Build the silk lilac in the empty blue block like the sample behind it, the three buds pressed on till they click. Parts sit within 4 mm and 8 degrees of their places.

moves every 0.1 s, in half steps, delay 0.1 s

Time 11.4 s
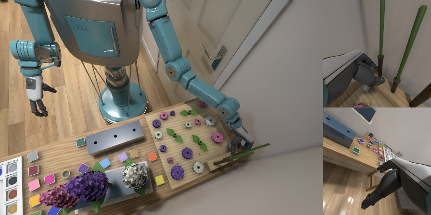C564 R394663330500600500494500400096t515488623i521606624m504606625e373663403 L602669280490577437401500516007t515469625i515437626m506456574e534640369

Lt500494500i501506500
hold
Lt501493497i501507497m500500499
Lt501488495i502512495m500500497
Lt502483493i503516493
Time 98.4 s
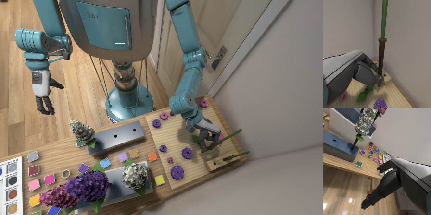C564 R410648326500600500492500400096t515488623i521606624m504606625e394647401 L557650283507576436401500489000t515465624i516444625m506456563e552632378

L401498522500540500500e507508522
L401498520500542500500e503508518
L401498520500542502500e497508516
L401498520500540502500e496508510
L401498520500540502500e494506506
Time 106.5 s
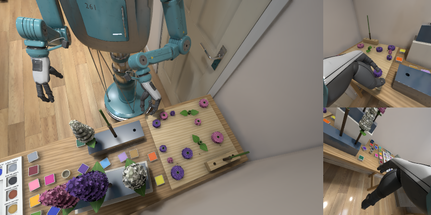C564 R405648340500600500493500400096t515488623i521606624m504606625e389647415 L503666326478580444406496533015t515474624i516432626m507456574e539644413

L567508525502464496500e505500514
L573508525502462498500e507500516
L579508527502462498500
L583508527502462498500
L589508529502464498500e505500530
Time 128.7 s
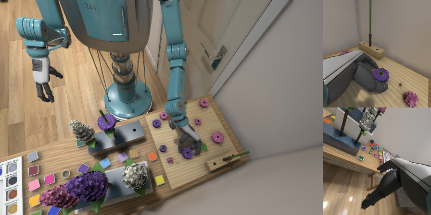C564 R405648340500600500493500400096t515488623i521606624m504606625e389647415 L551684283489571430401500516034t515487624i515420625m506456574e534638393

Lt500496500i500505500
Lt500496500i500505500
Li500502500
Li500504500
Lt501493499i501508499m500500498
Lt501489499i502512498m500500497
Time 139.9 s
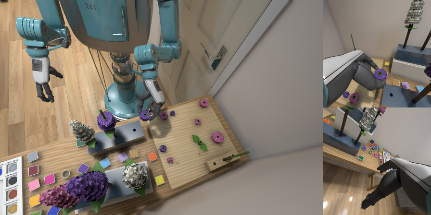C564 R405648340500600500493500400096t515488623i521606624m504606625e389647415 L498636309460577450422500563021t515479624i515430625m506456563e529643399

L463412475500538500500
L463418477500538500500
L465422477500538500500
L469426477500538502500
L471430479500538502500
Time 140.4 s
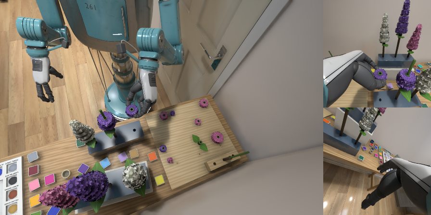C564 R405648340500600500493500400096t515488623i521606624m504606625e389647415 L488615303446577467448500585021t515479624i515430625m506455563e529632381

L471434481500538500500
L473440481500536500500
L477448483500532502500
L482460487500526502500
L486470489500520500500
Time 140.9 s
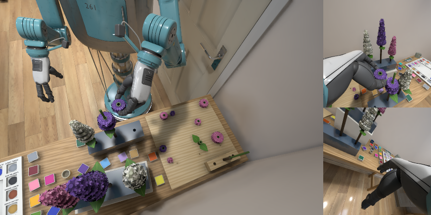C564 R405648340500600500493500400096t515488623i521606624m504606625e389647415 L482601300438577484474500596021t515479624i515430625m506455563e528623370

L490480494500512500500
hold
hold
L500500500498500500500
hold
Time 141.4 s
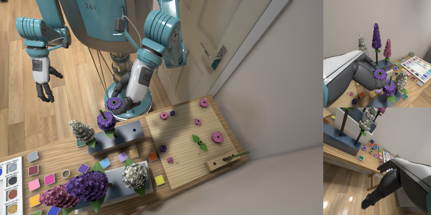C564 R405648340500600500493500400096t515488623i521606624m504606625e389647415 L480597299437577488481500598021t515479624i515430625m506455563e528619367

hold
L484500497
L466502495
L450504492
L448506490
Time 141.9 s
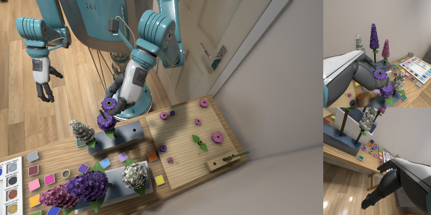C564 R405648340500600500493500400096t515488623i521606624m504606625e389647415 L476598298437577488481500598021t515479624i515430625m506455563e526619366

L464512495
L484518497
L498522500
L500520500
L500512500
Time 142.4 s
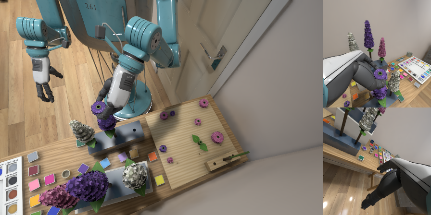C564 R405648340500600500493500400096t515488623i521606624m504606625e389647415 L469602297437577488481500598021t515479624i515430625m506455563e522620367

hold
hold
hold
L500516500
L500532500
L500548500
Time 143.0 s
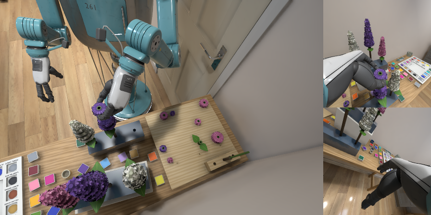C564 R405648340500600500493500400096t515488623i521606624m504606625e389647415 L469605297437577488481500598021t515479624i515430625m506455563e522623369

L500554500t500492499i501508499
L500548500t500497500i500503500
L500532500t500501500i500499500
L500516500t500501500
Lt500502500i500498500
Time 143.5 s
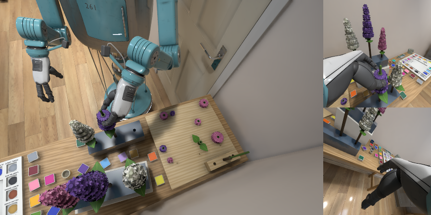C564 R405648340500600500493500400096t515488623i521606624m504606625e389647415 L469615297437577488481500598022t515480624i515429625m506455563e523628374

Lt500502500i500498500
Lt500503500i500497500
Lt500502500i500497500m500501502
Li500497500m500501506
hold
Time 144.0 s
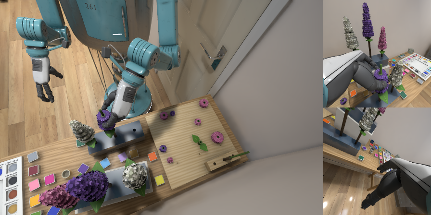C564 R405648340500600500493500400096t515488623i521606624m504606625e389647415 L469616297437577488481500598027t515483624i515425625m506456563e523628374

L512498502m500500506
L534494505m500500506
L560504508502494500500t500497500i500503500
L580528507502484498500t501493499i501507499m500500501
L586556503502474498500t500498500i500502500m500500501e546528550
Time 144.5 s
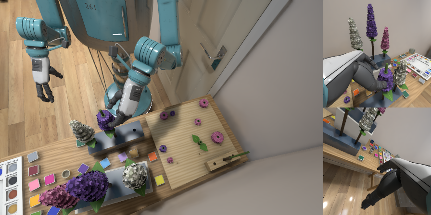C564 R405648340500600500493500400096t515488623i521606624m504606625e389647415 L478616298438577486478499598026t515482624i515425625m506457573e529630378

L580576499502466498500t500501500i500499500
L574586497502462496500
L570590497502460496500
L572590495502460496500
L570590495502460496500
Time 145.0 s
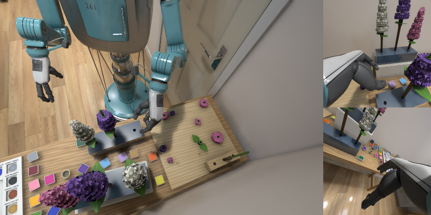C564 R405648340500600500493500400096t515488623i521606624m504606625e389647415 L497635297445579471452499588025t515481624i515426625m506457574e534637390

L570590495502462496500
L570590497502460496500
L568588497502460496500
L568588495502462496500
L558578496502466496500e485510513
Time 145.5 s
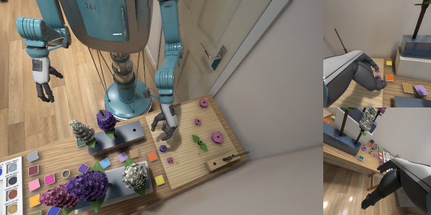C564 R405648340500600500493500400096t515488623i521606624m504606625e389647415 L516658296461581456424499565025t515481624i515426625m506457574e531643401

L546558498500474496500e490506506
L528536497500484498500
L512516498
hold
hold
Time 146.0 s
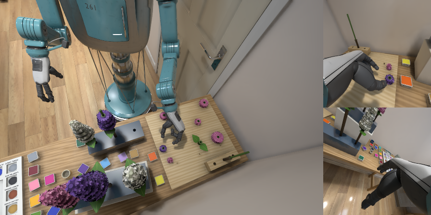C564 R405648340500600500493500400096t515488623i521606624m504606625e389647415 L527672295472582450413500549025t515481624i515426625m506457574e528645403

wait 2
L492512488
L487528477
L481542469e485492473
L481546469e497488470
L487540477e501490476
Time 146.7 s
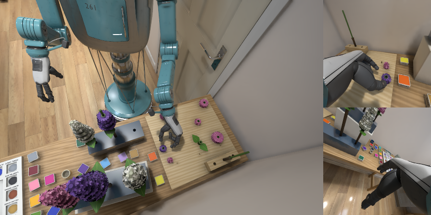C564 R405648340500600500493500400096t515488623i521606624m504606625e389647415 L524677291472582450413500549025t515481624i515426625m506457574e526644400

L494530490t500498500i500502500e498496488
L498516496t500496500i500504500
L498508498t500496500i500504500
Lt500496500i500504500
Lt500497500i500504500
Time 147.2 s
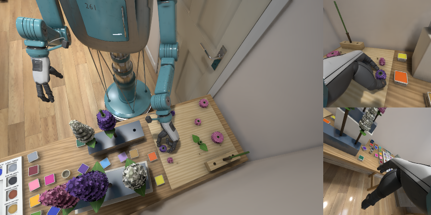C564 R405648340500600500493500400096t515488623i521606624m504606625e389647415 L523684288472582450413500549020t515478624i515429625m506457574e526642396

Lt500497500i500504500
Lt500497500i500504500
Lt500501500i500501500
Lt500496499i501505499m500500499
Lt500491498i501509498m500500497
L500488500t501488497i502511497
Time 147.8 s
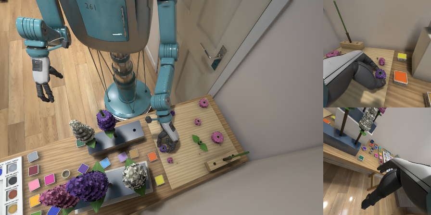C564 R405648340500600500493500400096t515488623i521606624m504606625e389647415 L523684288472582450413500549016t515476624i515433625m506457573e526642396

L500468500t501489498i501510497m500500497
L496440502500502500500t501489498i501511497m500500497
L486416503500508500500m500500497
L472402507500518500500t501492499i501507499m500500497e522492493
L458400510500526500500t501494499i501505499m500500497e526490489
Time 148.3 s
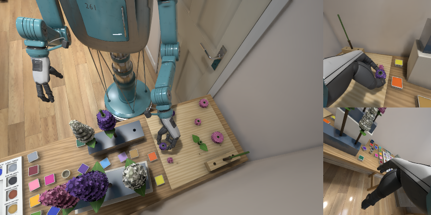C564 R405648340500600500493500400096t515488623i521606624m504606625e389647415 L520667288469582452416500554015t515475624i515433625m507457568e528642396

L447402512500530500500t501493499i501507499m500500497e523488483
L445404512500532500500t501491498i501509498m500500497
L445404514500534500500t501490498i501510498
L445404514500534500500t501489497i502511497m500499498
L445404512500534500500
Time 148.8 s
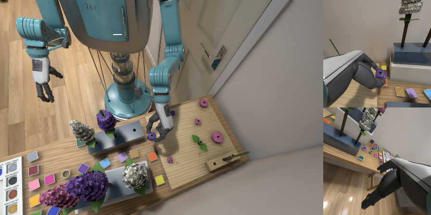C564 R405648340500600500493500400096t515488623i521606624m504606625e389647415 L506644292458582461433501574015t515475624i515433625m507457564e532639392

L445406512502532500500t501488497i502512497
L445406512502532500500t500491498i500508498m500499499
L445404512500532502500t501495499i500505499e496458446
L445404512500534502500m500500501
L445406512500534500500m500501502
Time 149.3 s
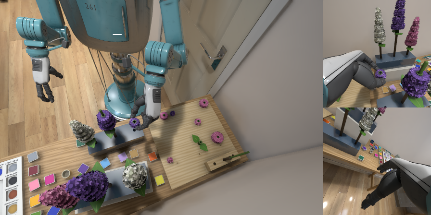C564 R405648340500600500493500400096t515488623i521606624m504606625e389647415 L492619295448582475457500590016t516475624i515433625m507455563e532630379

L448412510500530500500t500494499
L456424508500524500500m500500502
L468442509502520502500
L478460505502514502500
L486476503500508502500
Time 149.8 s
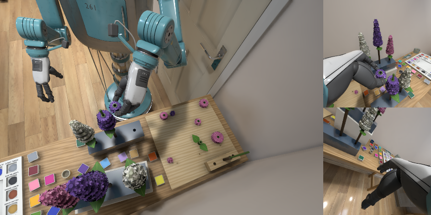C564 R405648340500600500493500400096t515488623i521606624m504606625e389647415 L480599298444582489479500598016t516475624i515433625m507456565e528618366

hold
hold
hold
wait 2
L486500497
L470502495
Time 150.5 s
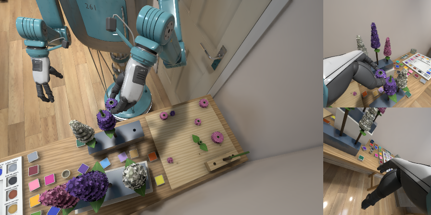C564 R405648340500600500493500400096t515488623i521606624m504606625e389647415 L479597299443582489481500598016t515475624i515433625m507455566e527616365

L456506492
L454510492e486494493
L470514495e504494498
L490518498e514500503
L500518500
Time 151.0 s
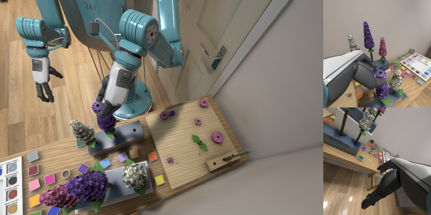C564 R405648340500600500493500400096t515488623i521606624m504606625e389647415 L470600297444582489481500598016t515475624i515433625m507455566e524615363

L500518500
hold
hold
hold
hold
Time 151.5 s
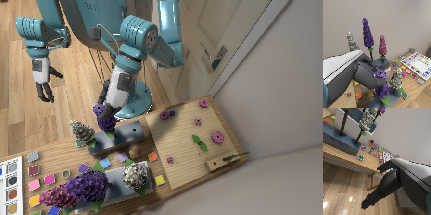C564 R405648340500600500493500400096t515488623i521606624m504606625e389647415 L470603297443582489481500598016t515475624i515433625m507455566e525617365

hold
L500518500
L500534500t500496499i500505499
L500536500t500499500i500502500
L500528500t500501500i500499500
L500516500t500501500i500499500
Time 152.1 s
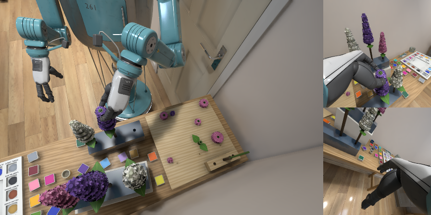C564 R405648340500600500493500400096t515488623i521606624m504606625e389647415 L470608297443582490481500598016t515475624i515433626m507455566e526620367

L500508500500500498500t500502500i500498500
Lt500502500i500497500
Lt500503500i500497500
Lt500502500i500497500m500501503
Lm500501505
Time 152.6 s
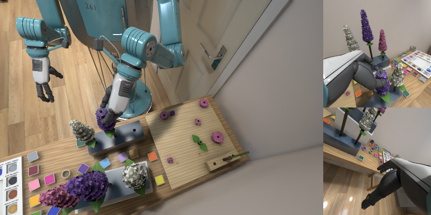C564 R405648340500600500493500400096t515488623i521606624m504606625e389647415 L470610297444582489481500598021t515478624i515429626m507455566e526621368

Lm500500506
L516496503m500500505
L536492507t500499500i500501500
L559506518500498500500
L575526533500494502500m500500501
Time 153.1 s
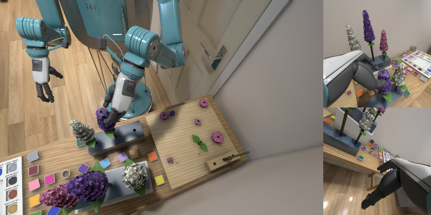C564 R405648340500600500493500400096t515488623i521606624m504606625e389647415 L475609298444582489481500598022t515479624i515428626m507456573e530622370

L580548543500488502500
L574562549500484502500
L570570553500480500500
L568572553498478500500
L568572553498474502500
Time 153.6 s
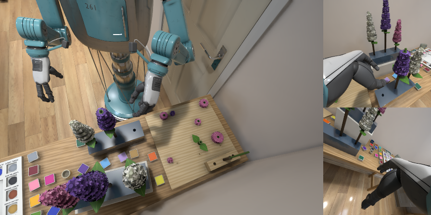C564 R405648340500600500493500400096t515488623i521606624m504606625e389647415 L494624310445581481468500595021t515478624i515428626m507456574e544634392

L568572555500472502500
L568574555500470502500
L566574553498466502500
L566572553498464502500
L566572553500462500500
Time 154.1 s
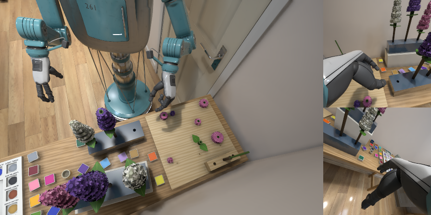C564 R405648340500600500493500400096t515488623i521606624m504606625e389647415 L512642324451579465443501582021t515478624i515428626m507456574e547642423

L562570550500462502500
L558566548498462502500e462504597
L556562546498462502500e455502584
L552560544498460502500e445504572
L548556542498462502500e444502560
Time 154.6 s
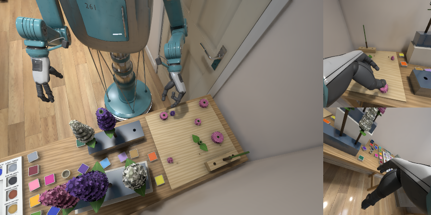C564 R405648340500600500493500400096t515488623i521606624m504606625e389647415 L527658335462578450421501561021t515478624i515428626m507456574e539643443

L545552538498464500500e464496547
L537544531500470500500e487492532
L529534523500476502500e501492518
L518520513500484502500e504494510
hold
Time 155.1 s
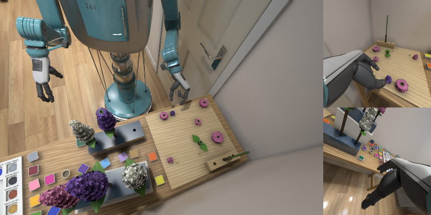C564 R405648340500600500493500400096t515488623i521606624m504606625e389647415 L539671344478577440406500534021t515478624i515428626m507456574e532641455

hold
L500500500
hold
hold
L493514484
L487530467
